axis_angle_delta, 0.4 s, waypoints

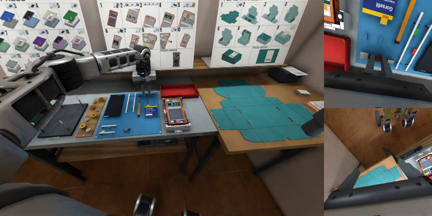R 295 -260 246, 0 0 -100, 0 100 0, 110. L 580 234 23, 0 0 -100, -35 94 0, 19. Base. Head 15 45. Camera 119 21 408, 68 18 -71, 26 -97 0

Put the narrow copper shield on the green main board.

right position: 0.0 0.0 0.0
left position: 0.0 0.0 -0.4
base: 0.0 0.0 0.0
